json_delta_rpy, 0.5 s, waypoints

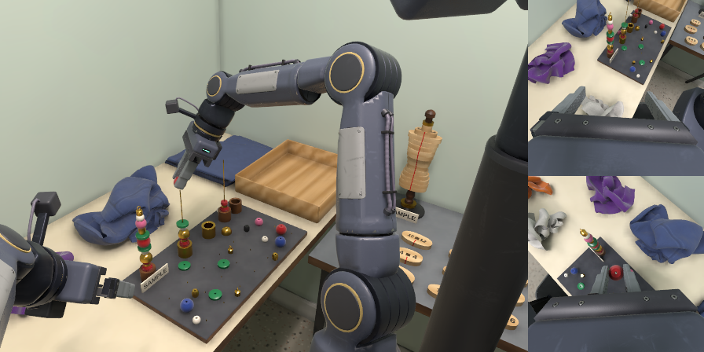R 513 -376 1007, 38 32 -87, 64 -77 0, 26. L 441 -32 1028, 18 -63 -76, -96 -27 0, 110. Camera 35 284 1489, 33 -80 -51, -91 -40 3

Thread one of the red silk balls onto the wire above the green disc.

{"right": {"position": {"x": 0.5, "y": 1.2, "z": -29.6}, "rotation": {"roll": 0.0, "pitch": -0.1, "yaw": 0.0}, "grip": 0.19}, "left": {"position": {"x": -0.1, "y": -0.1, "z": 0.0}}}
